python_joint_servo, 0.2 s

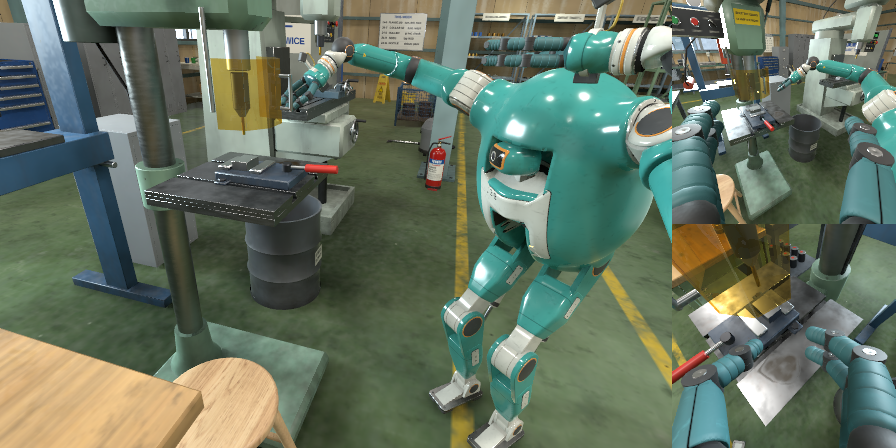R joints 141 129 -107 109 -84 51 -83, 508 -522 1071, 77 7 -64, 6 -100 -3, 45, tips 0 -31 145, 12 30 147, -12 30 146. L joints 66 52 19 141 -78 66 -77, 337 78 1230, 24 -97 -7, -97 -24 -5, 126, tips 0 75 145, 12 -74 147, -12 -74 147. Torso joints 408. Camera 926 543 1241, -43 -79 -44, -88 47 3
right.servo_j([2.465, 2.247, -1.865, 1.904, -1.465, 0.886, -1.449])
right.gripper.move(0.045)
right.move_thumb(0.000, -0.031, 0.145)
right.move_index(0.012, 0.030, 0.147)
right.move_middle(-0.012, 0.030, 0.146)
left.servo_j([1.156, 0.907, 0.335, 2.464, -1.356, 1.152, -1.344])
left.gripper.move(0.126)
left.move_thumb(0.000, 0.075, 0.145)
left.move_index(0.012, -0.074, 0.147)
left.move_middle(-0.012, -0.074, 0.147)
torso.move(0.408)

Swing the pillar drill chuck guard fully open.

right.servo_j([2.541, 2.121, -1.972, 1.574, -1.172, 0.883, -1.881])
right.move_thumb(0.000, -0.032, 0.145)
right.move_middle(-0.012, 0.031, 0.146)
left.servo_j([1.158, 0.908, 0.336, 2.463, -1.355, 1.152, -1.344])
